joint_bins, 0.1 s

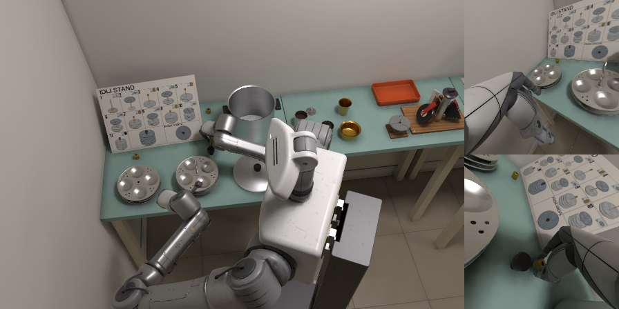R joints 1 24 0 101 4 -67 17, 541 -486 24, -4 -17 -98, 97 -23 0, 6, tips 16 35 134, 17 67 136, 7 47 76, -11 43 68. L joints 56 28 -87 117 15 -77 107, 510 -88 145, -4 -26 -97, -99 13 0, 61, tips 10 2 134, 16 -104 136, 7 -47 80, -11 -43 71. Torso joints 899. Base. Camera -28 572 1564, 24 -54 -81, -94 -35 -5

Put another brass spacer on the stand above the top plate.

128 129 129 132 129 124 128 0 128 128 128 128 128 128 128 128 128 128 128 128 128 128 128 128 128 128 128 150 128 128 128 128 128 128 128 128 128 128 128 128 128 128 128 128
